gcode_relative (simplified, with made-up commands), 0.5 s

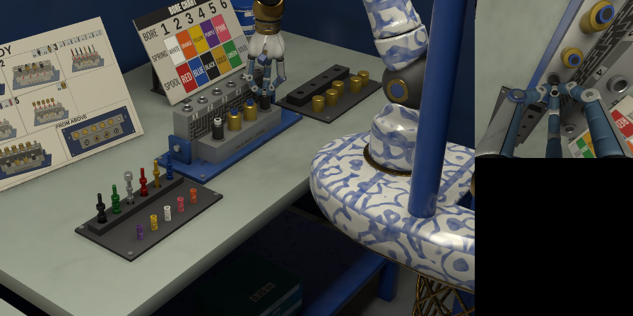R 470 -78 114, 2 1 -100, 100 0 2, 11, tips 0 -12 147, 13 8 147, -11 7 146. Base. Camera -531 1280 938, 54 -67 -52, -78 -62 -1

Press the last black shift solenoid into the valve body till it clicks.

G91 G1 X0.1 Y-0.1 Z-2.4 A0.0 B0.0 C0.0 S0.0
